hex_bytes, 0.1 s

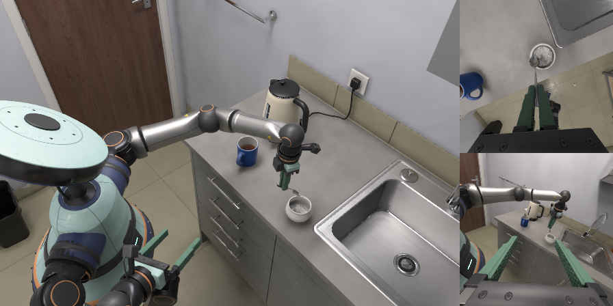R -124 824 481, 44 31 84, 90 -19 -40, 80. L 163 996 775, -1 100 3, 33 3 -94, 7. Camera 1167, -1 74 68, 100 1 0

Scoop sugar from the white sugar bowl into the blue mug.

8008007FF8008008000007F88438097FB803836FEB
